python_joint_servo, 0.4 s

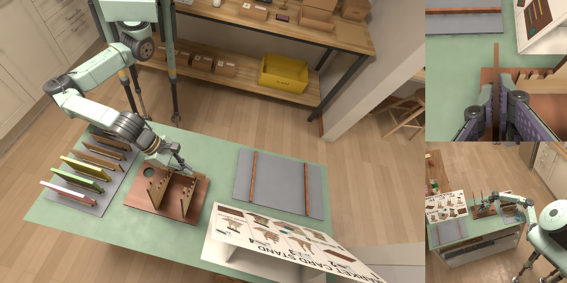R joints 47 88 -74 98 -78 66 -16, 806 156 114, 27 61 -74, 92 -40 0, 5. Torso joints 618. Base. Camera 1077 134 762, -49 17 -85, 16 98 10
arm.servo_j([0.823, 1.539, -1.285, 1.717, -1.367, 1.151, -0.278])
arm.gripper.move(0.005)
torso.move(0.618)
base.move(0.000, 0.000, 0.000)

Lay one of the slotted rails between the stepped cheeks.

arm.servo_j([0.829, 1.510, -1.312, 1.726, -1.386, 1.132, -0.297])
arm.gripper.move(0.000)
